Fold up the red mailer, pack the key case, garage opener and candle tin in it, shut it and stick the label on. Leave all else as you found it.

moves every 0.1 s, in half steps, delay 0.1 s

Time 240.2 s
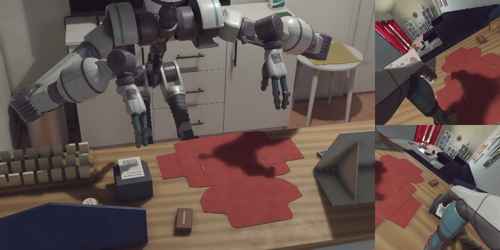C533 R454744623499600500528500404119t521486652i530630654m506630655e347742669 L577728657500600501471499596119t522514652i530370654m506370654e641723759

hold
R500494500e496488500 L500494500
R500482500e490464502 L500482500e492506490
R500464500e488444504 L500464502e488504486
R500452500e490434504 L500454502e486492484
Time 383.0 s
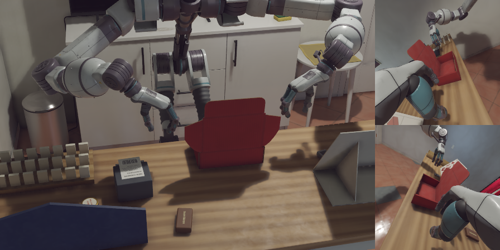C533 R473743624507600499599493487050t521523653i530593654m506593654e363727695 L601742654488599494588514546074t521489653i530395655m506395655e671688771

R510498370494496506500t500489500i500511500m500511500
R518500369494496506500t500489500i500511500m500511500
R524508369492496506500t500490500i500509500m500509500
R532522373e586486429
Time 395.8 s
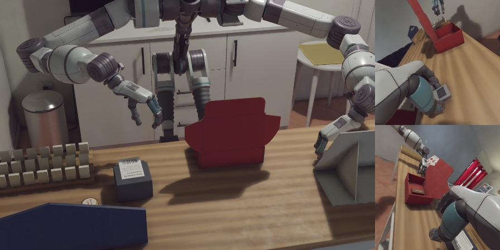C533 R462741635519598490587479455057t521519653i529596655m506596654e343715721 L630776631497600506591500541037t521473654i530416655m506415655e663702743

Lt504462487i500526492m501515495
hold
hold
hold
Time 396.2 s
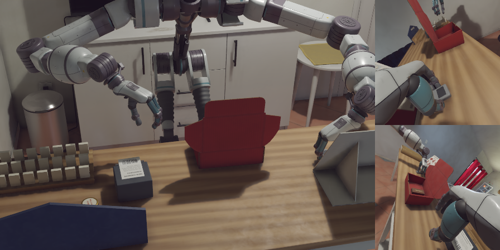C533 R462741635519598490587479455057t521519653i529596655m506596654e343715721 L630776631497600506591500541035t521471653i530416655m506416655e663702743

hold
L500478500500498500500
L498454500500496500500
L496422500500490500500
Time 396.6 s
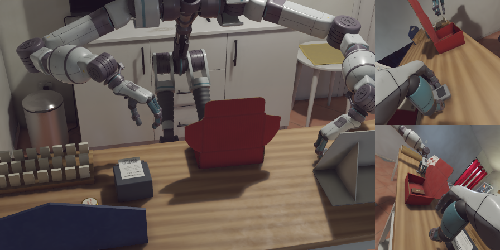C533 R462742635519598490587479455057t521519653i529596655m506596654e343715721 L630773631497600506591500542035t521472653i531416655m506416655e663701744

L492404504500482500500e517460524
L484402508500476500500e519456535
L472418517500474502500
L453444529500466502500
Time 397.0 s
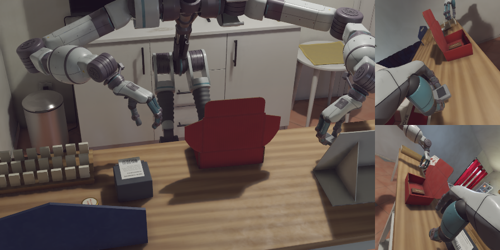C533 R462741635519598490587479455057t521519653i529596655m506596654e343715721 L627754632496600506584500554035t521472653i531416655m507416655e666694749

L435468544500458502500
L420486554500454502500
L412492561500450502500
L408496561500450502500
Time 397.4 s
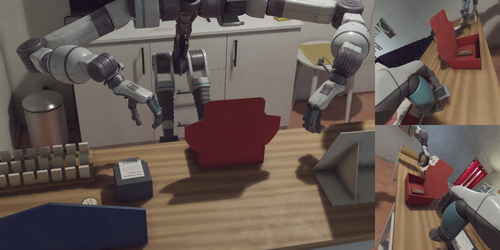C533 R462741635519598490587479455057t521519653i529596655m506596654e343715721 L613748641495600505563500577035t521472653i531416655m507416655e670689762

L412496555498452502500
L411498547500452502500
L407500527500452502500
L400502507500452502500
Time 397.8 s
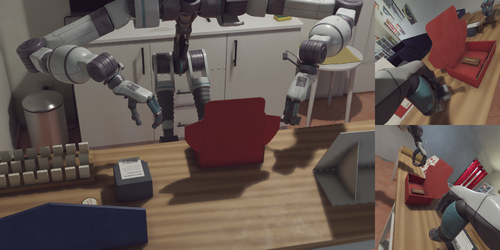C533 R462741635519598490587479455057t521519653i529596655m506596654e343715721 L594747652493600502532500595035t521472653i531416655m507416655e671687770

L390502487500450502500
L381502473500446502500
L379504468500446500500
L385504469500448500500
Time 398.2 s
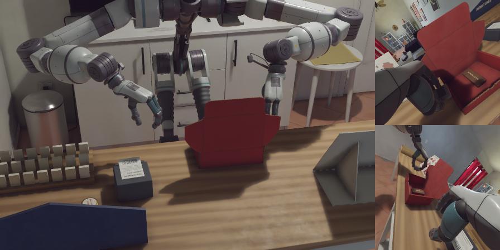C533 R462741635518598490587479455057t521519653i529596655m506596654e343715720 L567748648492600499490500599035t521472653i531416655m507416655e663698743

L407508475500458500500
L433516482500472500500e439532406
L464540489502484498500e462526447
L486560492e479530481
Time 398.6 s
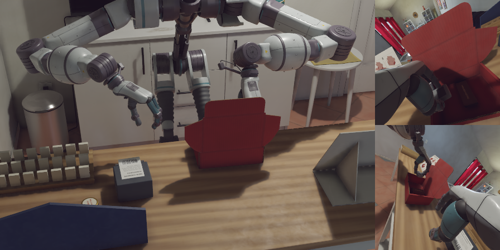C533 R461742635518598490587479455057t521519653i529596655m506596654e343715720 L553750644492600497468500595035t521472653i531416655m507416655e653704724

L498578494500498500500t505462488e490536502
L502582492e494536510
L502570496e494530510
L502550496e494520506
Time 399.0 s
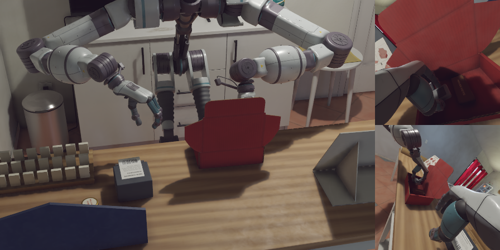C533 R462741635518598490587479455057t521519653i529596655m506596654e343715720 L552767643493600498466500594035t522472653i531416655m507416655e650711723

L500538500
L500532500
L500520500
hold
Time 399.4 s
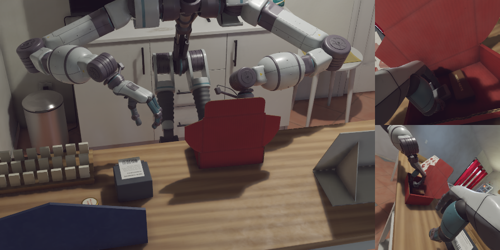C533 R462741635519598490587479455057t521519653i529596655m506596654e343715721 L552775642493600498467500594035t522472653i531416655m507416655e649715724

hold
Lt504469491i499521494m500511496
Lt501488498i499508498m500504499
L500500500t500501500i500499500m500499500
hold
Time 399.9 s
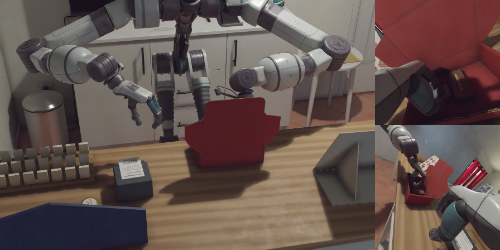C533 R462741635519598490587479455057t521519653i529596655m506596654e343715721 L552775642493600497467500594036t522472653i530416655m506416655e649716724

Lm500499500
Lt500500499i500499500m500499500
Lt500502500i500498500m500498500
Lt500505500i500494500m500494500
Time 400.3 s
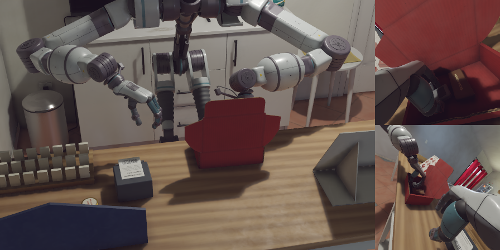C533 R462741635519598490587479455057t521519653i529596655m506596654e343715721 L552775642493600497467500594040t522474653i530414655m506414655e649716724

Lt500504500i500494499
Lt500501500
Li499499500
Lt500498500
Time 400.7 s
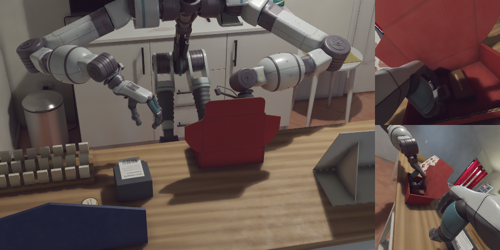C533 R462741635519598490587479455057t521519653i529596655m506596654e343715721 L552775642493600497467500594050t522478653i530407654m506408655e649716724

hold
hold
R489502482500498502500t500497500i500503500m500503500 L500476502
R475504461500494504500t500494500i500506500m500507500 L500450502
R460508433502490504500t500491500i500509500m500510500 L500424502e504464488
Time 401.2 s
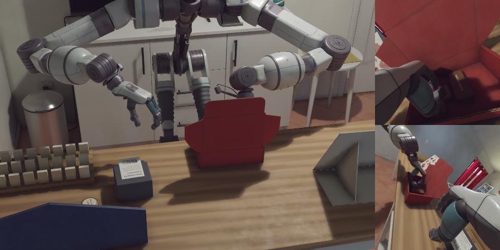C533 R459742631517598490588480457063t521517653i529599655m506600654e344716719 L552770643492600497466500594048t522477653i530408655m506408655e650714724

R447512413502486506500t500489500i500510500m500510500 L498412506e506456486
R439512400502484508500t500489500i500511500m500510500 L498416514e506460490
R437510396502482510500t500492500i500508500m500508500 L501434524500502498500e510470500
R437512396502482510500 L515454526500510498500
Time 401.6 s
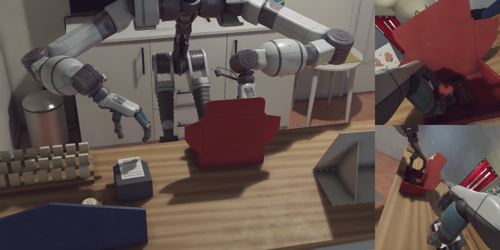C533 R447744611514599494593485467088t521504654i529613655m506612655e352722708 L552753646493600497467501594048t522476653i530408655m506408655e651706722

R437512394502482510500 L535468521496520500500
R439512396502484510500 L565480518494536500500e561484610
R441510398500484512500 L588486515492550500500e570480648
R439512398500484512500 L605488517490558500500e567470668
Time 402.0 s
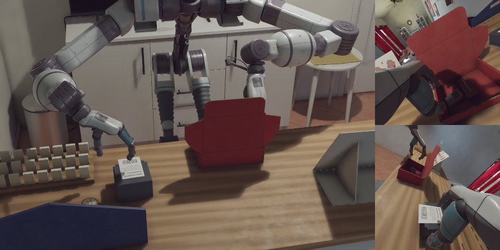C533 R433747589509600498597491480092t521502653i529614655m506614654e365724692 L563748650493600495491504599048t522476653i530408655m506408655e662702742

R439514398500482512500 L611488517488562500500e555456666
R447524411500484510500 L604488515486558500500e538446645
R456536427500488510500 L592488511488550500500e525446613
R462540441500492510500 L584490510490546500500
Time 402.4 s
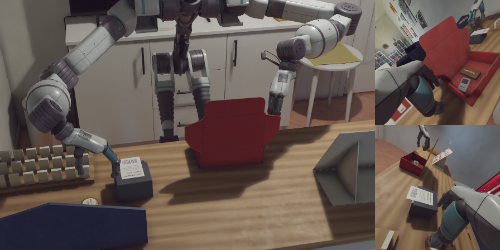C533 R423751573505600500599495490092t521502653i529614655m506614654e376720679 L582745653491599490528512595048t522476653i530408655m506408655e670695766

R473534455500494508500 L578490508492542500500
R481530469500494506500 L576492508492540502500
R485526476498496506500 L574492508492540500500
R490518484 L572492508492540500500
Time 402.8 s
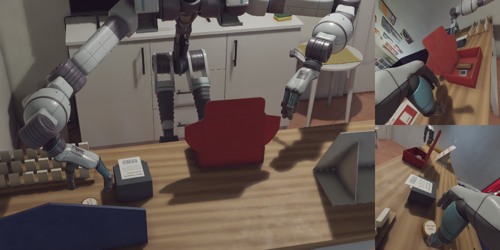C533 R417758564501600501600499496092t521502653i529614655m506614654e387716669 L600743655487598487559518579048t522476653i530408655m506408655e672686783

L568492508494536500500
R498500500500500502500 L544496505496524500500
R500500500 L518500501
R500500500 L502502500
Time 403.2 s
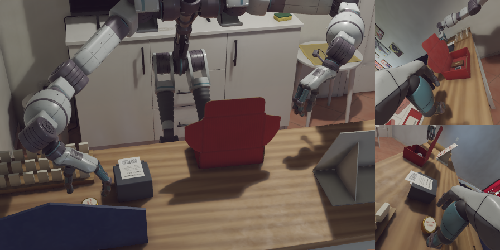C533 R416759563500600501600500496092t521502653i529614655m506614654e388715668 L609741656484598485572521566048t522476653i530408655m506408655e672685785

hold
R498502500m500499500
R498520498t500504500i500497500m500495500
R498540496t500507500i500493500m500492500
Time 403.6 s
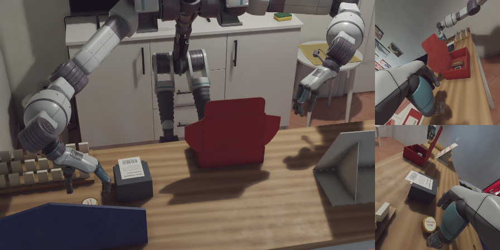C533 R416760563500600501600500496091t521502653i529614655m506614654e388715668 L609742656485598486572521566048t522476653i530408655m506408655e672685785

R498556496t500510500i500491500m500490500
R498560496t500510500i500490500m500489500
R500552498t500510500i500490500m500489500
R500536500t500509500i500489500m500489500
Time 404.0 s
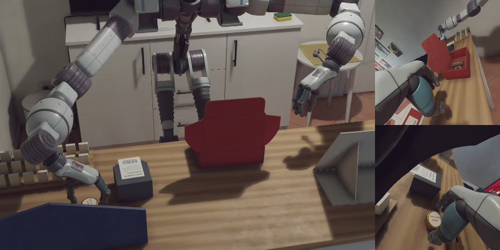C533 R415771562500600501600500496068t521514654i529602655m506601655e391719667 L609742656485598486572521567048t522476653i530408655m506408655e672685785

R500518500t500509500i500489500m500489500
R500506500t500509500i500489500m500489500
Rt500499500i500499500m500495500
Rt501503499i500495499m500499499
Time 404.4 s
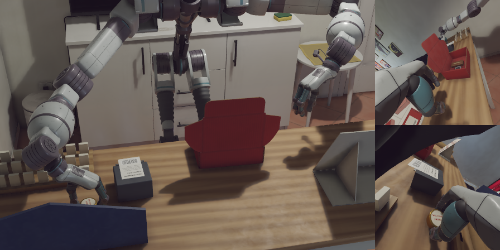C533 R415775562500600501600500496049t521521654i529592655m506588655e392720667 L609742656485598486572521566048t522476653i530408655m506408655e672685785

R500502500t502519497i500487497m500495498
Rt503533493i500478495m501491497
Rt503538490i500475493m501489496
hold
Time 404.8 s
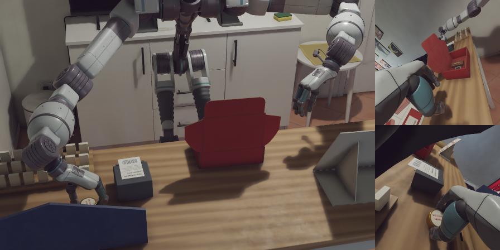C533 R415775562500600501600500496046t521522653i530591655m506587654e392720668 L609742656485598486572521567048t522476653i530408655m506408655e672685785

Rt503538489i499472492m500487496
hold
hold
hold
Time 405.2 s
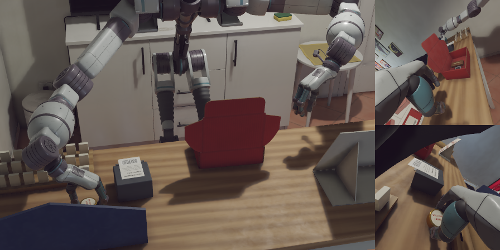C533 R415775562500600501600500496046t521523653i530591655m505587654e392720668 L609742656485598486572521567048t522476653i530408655m506408655e672685785

hold
hold
R502498500
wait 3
R500476500
